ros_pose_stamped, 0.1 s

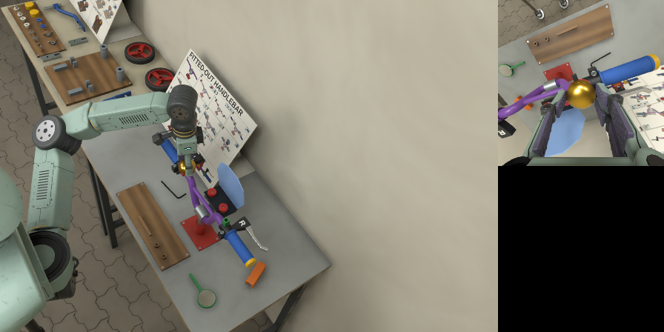R 669 126 250, 8 -1 -100, 34 94 2, 49. Base. Camera 256 -554 1263, 44 45 -78, 82 -56 14
pose: {position: {x: 0.6694, y: 0.1264, z: 0.2497}, orientation: {x: 0.173, y: 0.984, z: 0.001, w: 0.039}}
gripper: {position: 0.0486}
base: {forward: 0.0000, left: 0.0000, turn_left: 0.000}

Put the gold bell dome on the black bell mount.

pose: {position: {x: 0.6702, y: 0.1265, z: 0.2496}, orientation: {x: 0.179, y: 0.983, z: 0.007, w: 0.042}}
gripper: {position: 0.0453}
base: {forward: -0.0001, left: 0.0000, turn_left: 0.000}
